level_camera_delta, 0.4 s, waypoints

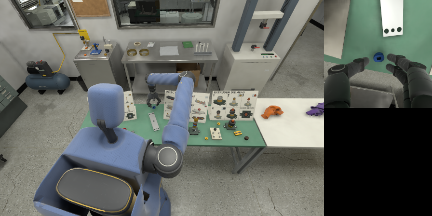R -126 1178 1106, 0 100 0, -99 0 -12, 46, tips 0 -35 177, 15 34 178, -15 33 178. Base. Camera 2012, -3 74 67, 100 3 0

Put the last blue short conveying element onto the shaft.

R499534500501500500501t500500500i500500500m500500500 B500500500
